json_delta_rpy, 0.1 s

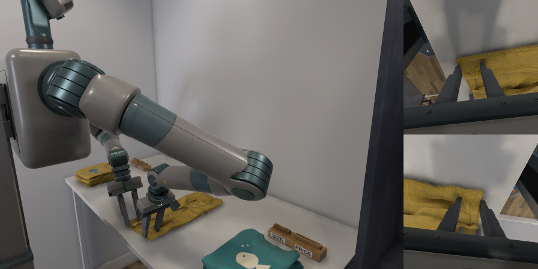R 309 -81 22, 0 35 -94, -100 -1 0, 41. L 296 31 20, 0 -36 -93, 100 0 0, 42. Base. Camera -114 -859 582, 64 73 -22, 75 -66 -2

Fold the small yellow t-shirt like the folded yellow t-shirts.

{"right": {"position": {"x": 0.0, "y": 0.1, "z": -0.4}}, "left": {"position": {"x": 0.2, "y": -0.1, "z": -1.4}}}
